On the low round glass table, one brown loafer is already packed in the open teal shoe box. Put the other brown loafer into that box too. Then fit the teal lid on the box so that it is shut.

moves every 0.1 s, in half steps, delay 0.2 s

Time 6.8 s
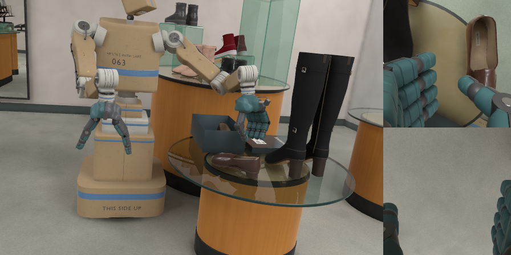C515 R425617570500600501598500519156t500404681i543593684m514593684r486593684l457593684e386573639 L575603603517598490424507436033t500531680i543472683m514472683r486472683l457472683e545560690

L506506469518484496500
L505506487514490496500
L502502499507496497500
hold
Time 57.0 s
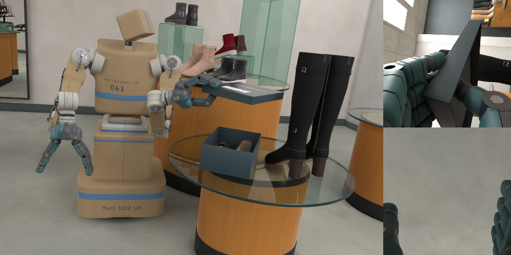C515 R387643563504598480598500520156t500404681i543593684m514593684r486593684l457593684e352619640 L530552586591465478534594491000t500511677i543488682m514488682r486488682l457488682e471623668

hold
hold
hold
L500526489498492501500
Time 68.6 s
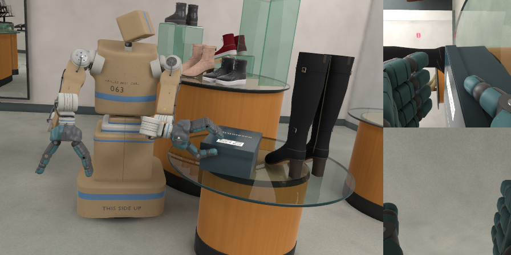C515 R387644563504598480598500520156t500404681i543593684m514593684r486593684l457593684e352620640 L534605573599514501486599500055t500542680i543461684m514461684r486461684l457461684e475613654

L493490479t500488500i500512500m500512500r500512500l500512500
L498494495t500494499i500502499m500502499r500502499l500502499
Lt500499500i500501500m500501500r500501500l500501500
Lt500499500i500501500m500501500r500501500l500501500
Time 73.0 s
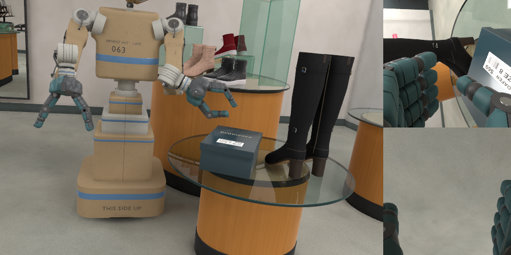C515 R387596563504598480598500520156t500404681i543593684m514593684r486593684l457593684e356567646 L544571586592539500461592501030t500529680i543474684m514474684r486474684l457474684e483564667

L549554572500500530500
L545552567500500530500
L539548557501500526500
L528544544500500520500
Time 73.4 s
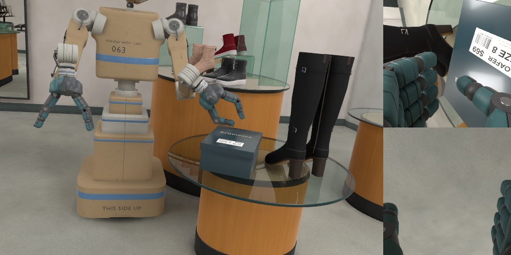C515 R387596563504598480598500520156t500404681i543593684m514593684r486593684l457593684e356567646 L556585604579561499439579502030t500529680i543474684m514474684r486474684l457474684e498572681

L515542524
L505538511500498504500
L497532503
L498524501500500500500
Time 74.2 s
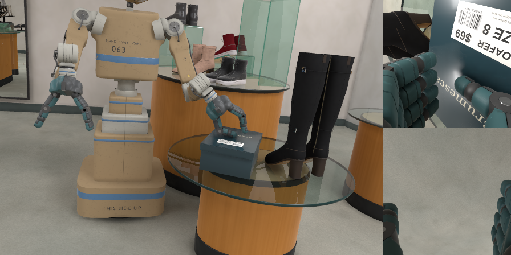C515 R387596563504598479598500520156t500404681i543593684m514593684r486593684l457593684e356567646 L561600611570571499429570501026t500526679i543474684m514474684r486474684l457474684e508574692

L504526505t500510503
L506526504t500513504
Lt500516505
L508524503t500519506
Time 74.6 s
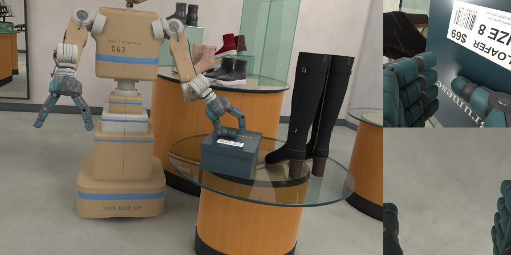C515 R387596563504598480598500520156t500404681i543593684m514593684r486593684l457593684e356566646 L560602611570571498429570501020t500519677i543474684m514474684r486474684l457474684e507575692

Lt500521507
Lt500524507
L509520505t500526507
L509514505t500528507
L506506504t500532506i500497500m500497500r500497500l500497500
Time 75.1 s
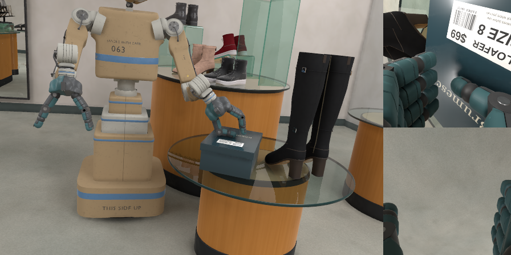C515 R387596563504598480598500520156t500404681i543593684m514593684r486593684l457593684e357566645 L561602611570571498429570501021t500520677i543474684m514474684r486474684l457474684e507574692

L504496505t500539504i500492500m500492500r500492500l500492500
L503484501t500545502i500487500m500487500r500487500l500487500
L498470495497500499500t500551498i500483500m500483500r500483500l500483500
L497464479493498499500t500547496
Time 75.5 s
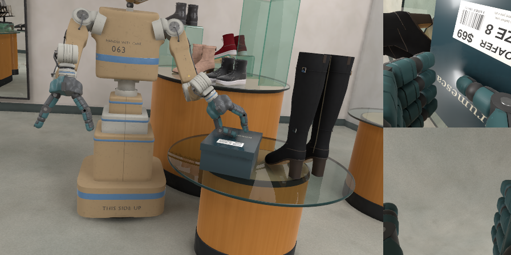C515 R388596563504598480598500520156t500404681i543593684m514593684r486593684l457593684e356567645 L562599611570571499429571501037t500532681i543469684m514469684r486469684l457469684e508574691

R499496503 L501472447485496496500
L506484419480496494500t500525495
L508492405475496493500t500514497
L509494402473496492500t500506498
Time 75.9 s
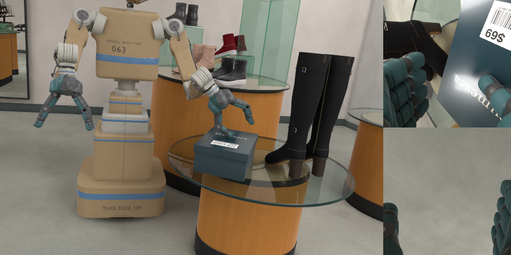C515 R387596563504598479598500520156t500404681i543593684m514593684r486593684l457593684e356567646 L563593605572570496430571497084t500565680i543455684m514455684r486455684l457455684e509571686

L509494402472496491500t500499500
R499496503 L510492404472498491500t500494501
L509488406473498492500t500490502
L507494418475498493500t500484502
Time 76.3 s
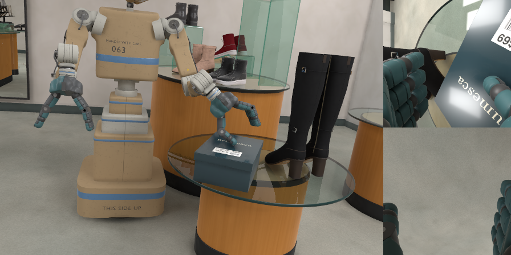C515 R388596563504598480598501520156t500404681i543593684m514593684r486593684l457593684e356567646 L566591581575564485434572479092t500572678i543454684m514454684r486454684l457454684e506563673

L504516444482500495500t500482501
L502538471489500496500t500484501
L500550491t500489500
L501554506497502499500t500494500
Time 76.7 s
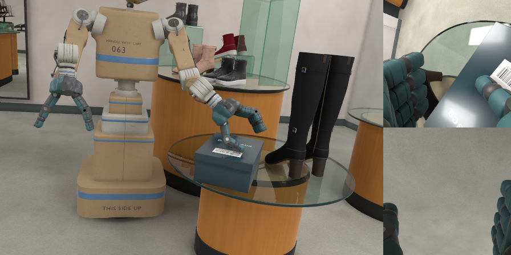C515 R387596563504598480598501520156t500404681i543593684m514593684r486593684l457593684e356567646 L568594565578559479438571468078t500558680i543454684m514454684r486454684l457454684e503555663

L507554521
L514548537504498498500t500507502
L519544553507494497500t500512503
R503496501500500500500 L516542561507490497500t500516503
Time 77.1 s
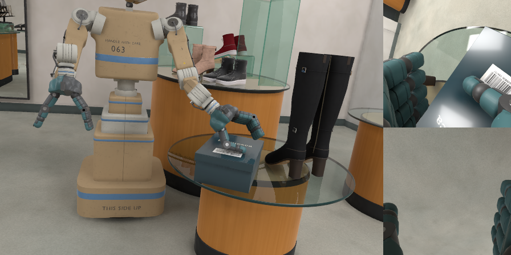C515 R387596563504598480598500520156t500404681i543593684m514593684r486593684l457593684e356567646 L566599564578557474437569465058t500538678i543454684m514454684r486454684l457454684e501555662

L512540571509484496500t500521503
R501496502 L508538582510480493500t500524503
L505538585510478493500t500527503
L504540588511478495500t500529503
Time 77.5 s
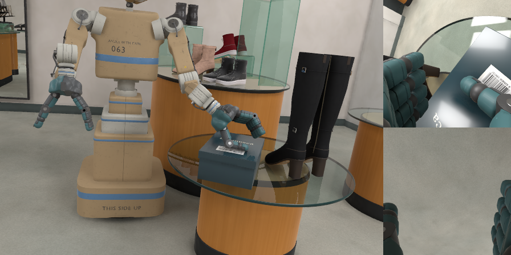C515 R387596563504598480598500520156t500404681i543593684m514593684r486593684l457593684e356566645 L569599572580556478440569460055t500535678i543454684m514454684r486454684l457454684e502560668

L504540588513476494500t500531502
L504542588513476494500t500532501
L506546587514480496500t500533500
L507548589516482497500t500533500
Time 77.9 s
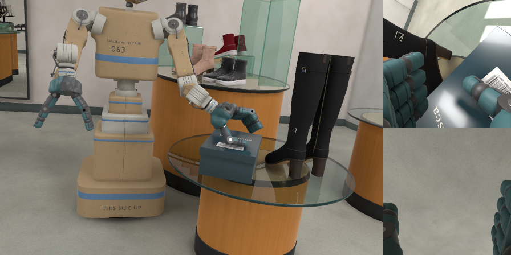C515 R387596563504598480598500520156t500404681i543593684m514593684r486593684l457593684e356567646 L569598587585553491451570449060t500540680i543454684m514454684r486454684l457454684e502566674

L507548591519484498500t500533499
L507550589520486500500t500533499
L506552583520488500500t500533499
L506552572t500533499
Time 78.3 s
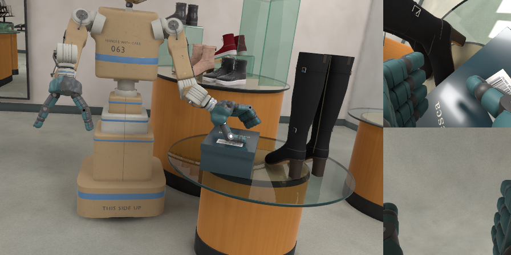C515 R387596563504598480598500519156t500404681i543593684m514593684r486593684l457593684e356566645 L570597600586551499458571443065t500545680i543454684m514454684r486454684l457454684e502571681

L506554552522494501500t500534499
hold
Lt500534498
Lt500535498
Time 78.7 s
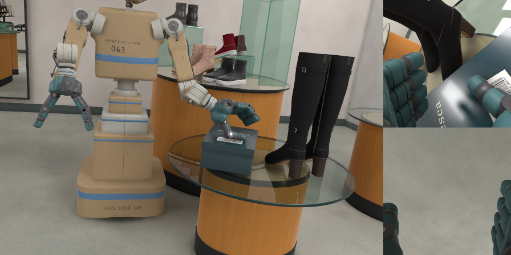C515 R387596563504598480598500519156t500404681i543593684m514593684r486593684l457593684e357566645 L570597608587550502461572442067t500547680i543454684m514454684r486454684l457454684e503574687

L503550527
L503536523
L503522516
L500508511
L498492505
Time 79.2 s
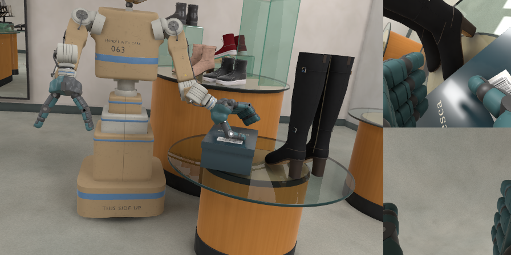C515 R387596563504598480598500520156t500404681i543593684m514593684r486593684l457593684e357566645 L570596608587550504461572443069t500549680i543454684m514454684r486454684l457454684e503574687

L496474500t500527498
R499496503 L494462485507504501500t500522498
L494466457503510503500t500513498
L495476430502514504500t500492500
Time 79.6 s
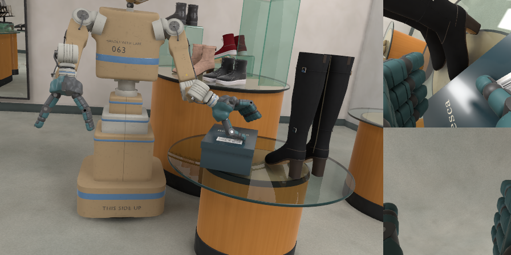C515 R388596563504598480598500520156t500404681i543593684m514593684r486593684l457593684e356567645 L571593609586550507461575446081t500561681i543454684m514454684r486454684l457454684e504572684

L495486415502518505500t500478501
R498498501 L493494411501520506500t500475501
L493494411501520506500t500480500
L493498416501520506500
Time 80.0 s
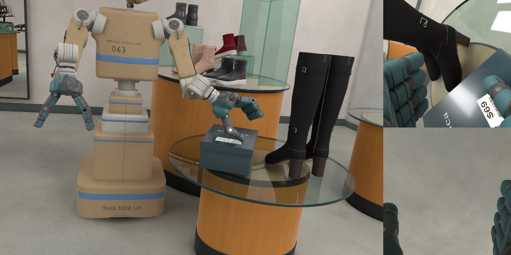C515 R388596563504598480598500519156t500404681i543593684m514593684r486593684l457593684e356567646 L570588594585553501453575453090t500570680i543454684m514454684r486454684l457454684e504566675

L494510433498518505500t500493500
R499500503 L496526456497514503500
L498540481
L497550499
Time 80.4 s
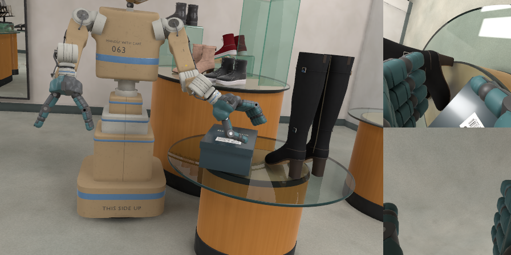C515 R387596563504598480598500520156t500404681i543593684m514593684r486593684l457593684e356567646 L569589577582557491445573460072t500552680i543454684m514454684r486454684l457454684e503557664

L497552508
L499544512
L503528516
L503512521
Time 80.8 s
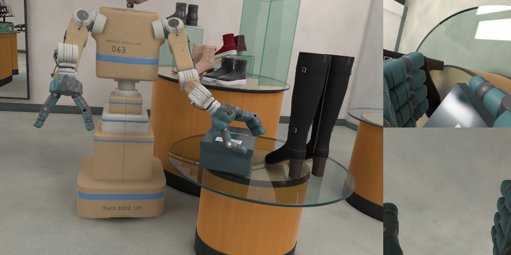C515 R387596563504598480598500520156t500404681i543593684m514593684r486593684l457593684e356567646 L569600573581557488443573461070t500550680i543454684m514454684r486454684l457454684e501556663

L502502514
hold
hold
hold
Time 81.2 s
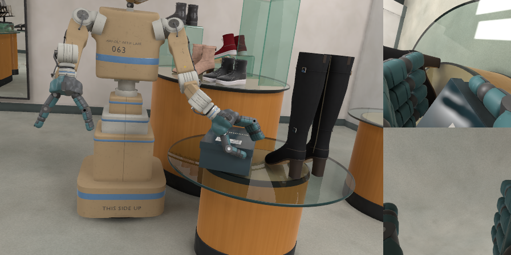C515 R388596563504598480598500520156t500404681i543593684m514593684r486593684l457593684e356567646 L570605576581557487443572462070t500550680i543454684m514454684r486454684l457454684e501559666

L499494513500498500500
L501494522500496500500
L500498524501494497500
L500496524501494497500
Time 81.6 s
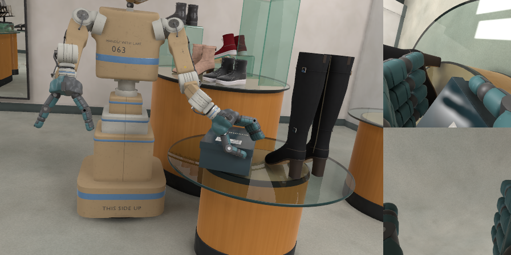C515 R387596563504598480598500520156t500404681i543593684m514593684r486593684l457593684e356567646 L570605577581557488443572461070t500550680i543454684m514454684r486454684l457454684e501560667

L499496538501492497500
L500496548500490496500
R499496503 L499496553500488496500
L499496553500486496500
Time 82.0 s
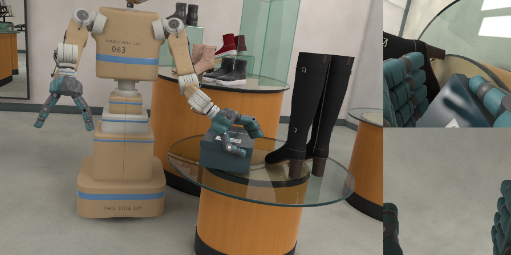C515 R388596563504598480598500520156t500404681i543593684m514593684r486593684l457593684e356567646 L570605584583556492447573458070t500550681i543454684m514454684r486454684l457454684e502563670

L499498553500486496500
L499496551500488496500
L499496553503488497500
L499496553503490497500
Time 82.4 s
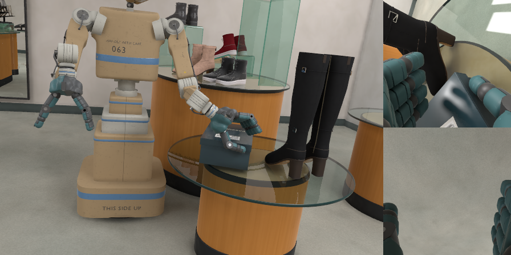C515 R388596563504598480598500520156t500404681i543593684m514593684r486593684l457593684e356567646 L570605595585553500453575453070t500550681i543454684m514454684r486454684l457454684e501568676

L501496548501492497500t500499499
L502498543501494497500
L501496526502496499500
Lt500499500
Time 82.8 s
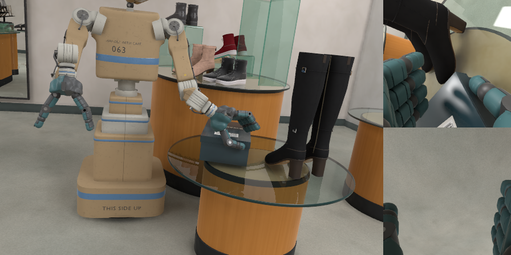C515 R388596563504598480598500520156t500404681i543593684m514593684r486593684l457593684e356567646 L570604606586551506458576450070t500550680i543454684m514454684r486454684l457454684e502572683

Lt500499500
hold
hold
hold
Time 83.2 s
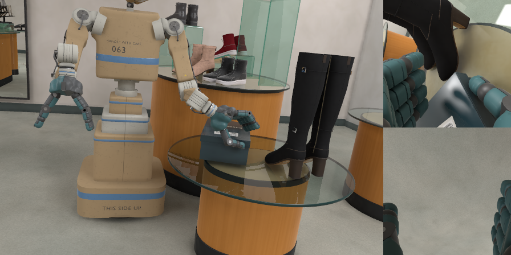C515 R387596563504598480598500520156t500404681i543593684m514593684r486593684l457593684e356567646 L571604608586551507459576450069t500549680i543454684m514454684r486454684l457454684e502573685

L498496501
hold
Lt500499501
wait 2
L498496525501498497500
L500496548501494497500
L503498562502492499500
L504496564502494499500
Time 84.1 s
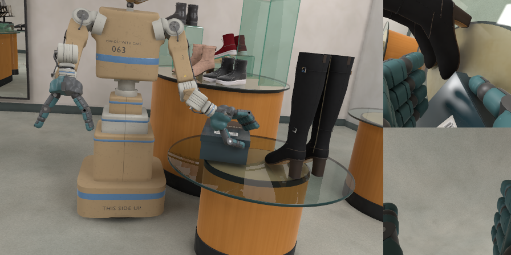C515 R388596563504598480598500520156t500404681i543593684m514593684r486593684l457593684e356567646 L570604611586550508460577450069t500549681i543454684m514454684r486454684l457454684e502574686

L504496564503494497500
L503496562503494497500
L503496562503494497500t500499499
L503496562
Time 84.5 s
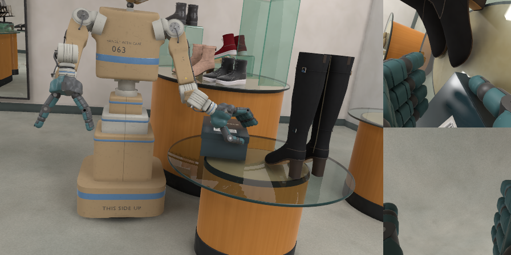C515 R388596563504598480598500520156t500404681i543593684m514593684r486593684l457593684e356567646 L571604624586549512463578449069t500549681i543454684m514454684r486454684l457454684e503578696

L503496562502496499500
L503496560502496499500
L502496554503498497500
L502496543503498497500
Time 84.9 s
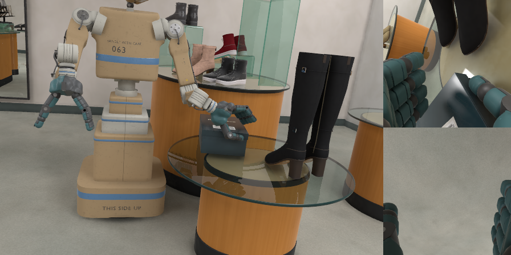C515 R388596563504598480598500520156t500404681i543593684m514593684r486593684l457593684e356567646 L572604637586548515465578449070t500549680i543454684m514454684r486454684l457454684e504581707

L501496526
hold
hold
L498492475
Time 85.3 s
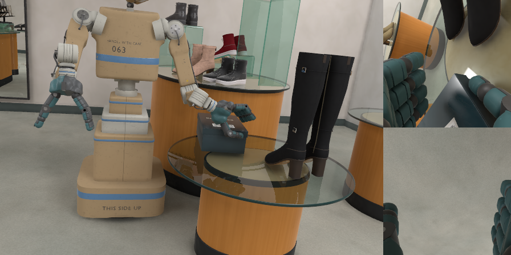C515 R388596563504598480598500520156t500404681i543593684m514593684r486593684l457593684e356567646 L573604645587547516467579449069t500549680i543454684m514454684r486454684l457454684e505583715

L495482450500502500500
L486462438500508500500
L475442439500512500500t500500501
L468430438500514500500
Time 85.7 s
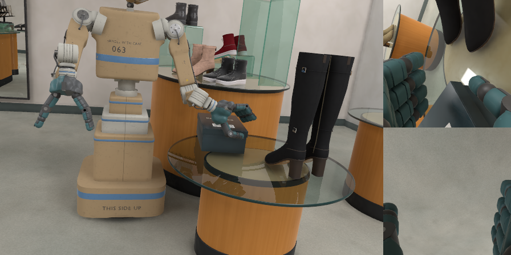C515 R388596563504598480598500520156t500404681i543593684m514593684r486593684l457593684e356567646 L572602638587547516466579450069t500549680i543454684m514454684r486454684l457454684e505582710

L467428436500516500500
L468430438500516500500
L470434443497516499500
L476446456497512499500
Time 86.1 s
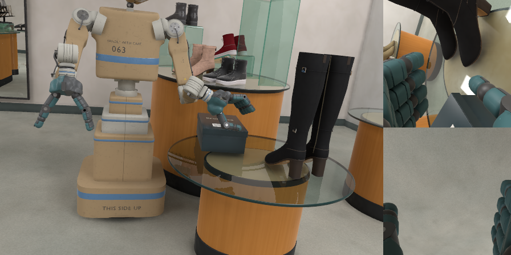C515 R388596563504598480598500520156t500404681i543593684m514593684r486593684l457593684e356567646 L566588623588547506460580454069t500549681i543454684m514454684r486454684l457454684e502580699

L484460468500508500500
L493476484
L497492497
L499498503
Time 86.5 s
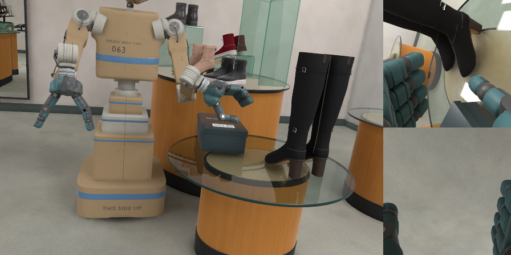C515 R387596563504598480598500520156t500404681i543593684m514593684r486593684l457593684e356567646 L561578614588547499457579457069t500549681i543454684m514454684r486454684l457454684e499577691

hold
hold
hold
hold
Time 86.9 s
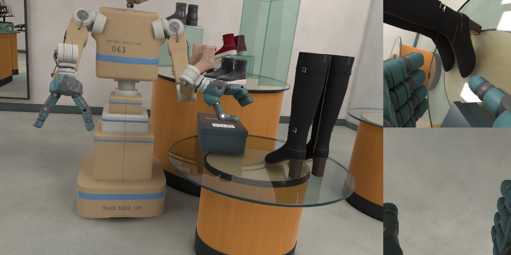C515 R387596563504598480598500520156t500404681i543593684m514593684r486593684l457593684e356567646 L561578614588547499457579457069t500549681i543454684m514454684r486454684l457454684e499577691

hold
hold
hold
hold
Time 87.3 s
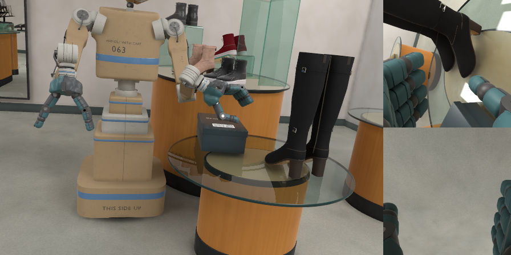C515 R387596563504598480598500520156t500404681i543593684m514593684r486593684l457593684e356567646 L561578614588547499457579457069t500549681i543454684m514454684r486454684l457454684e499577691

hold
hold
hold
hold
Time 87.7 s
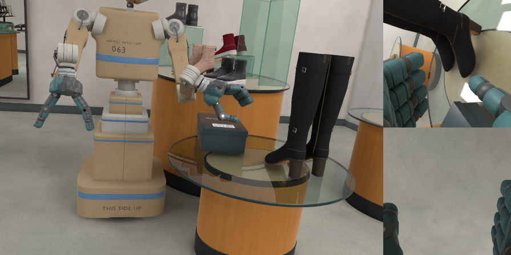C515 R387596563504598480598500520156t500404681i543593684m514593684r486593684l457593684e356567646 L561578614588547499457579457069t500549681i543454684m514454684r486454684l457454684e499577691

done
